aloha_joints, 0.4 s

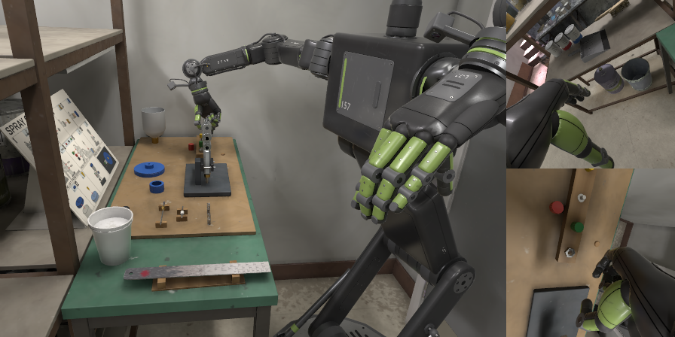R joints 103 92 -119 78 -77 93 -65, 296 -557 120, 21 65 -73, -67 -44 -59, 22, tips 17 21 107, 17 73 108, 6 44 74, -10 40 66, -22 39 60. L joints 53 111 -31 130 98 -67 30, 333 385 352, 0 0 -100, -100 0 0, 96, tips 15 12 123, 21 -106 124, 4 -106 125, -13 -107 122, -28 -104 102. Torso joints 454. Base. Camera 637 653 534, -37 -84 -40, -92 39 4
[0.929, 1.941, -0.535, 2.270, 1.710, -1.171, 0.522, 1.00, 0.015, 0.012, 0.123, 0.021, -0.106, 0.124, 0.004, -0.106, 0.125, -0.013, -0.107, 0.122, -0.028, -0.104, 0.102, 1.806, 1.610, -2.070, 1.356, -1.337, 1.620, -1.131, 0.23, 0.017, 0.021, 0.107, 0.017, 0.073, 0.108, 0.006, 0.044, 0.074, -0.010, 0.040, 0.066, -0.022, 0.039, 0.060, 0.454, 0.000, 0.000, 0.000]

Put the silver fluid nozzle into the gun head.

[0.929, 1.941, -0.535, 2.270, 1.710, -1.171, 0.521, 1.00, 0.015, 0.012, 0.123, 0.021, -0.106, 0.124, 0.004, -0.106, 0.125, -0.013, -0.107, 0.122, -0.028, -0.104, 0.102, 1.737, 1.451, -2.092, 1.345, -1.496, 1.695, -0.660, 0.24, 0.017, 0.021, 0.107, 0.017, 0.074, 0.108, 0.006, 0.044, 0.074, -0.010, 0.040, 0.065, -0.021, 0.039, 0.060, 0.454, 0.000, 0.000, 0.000]
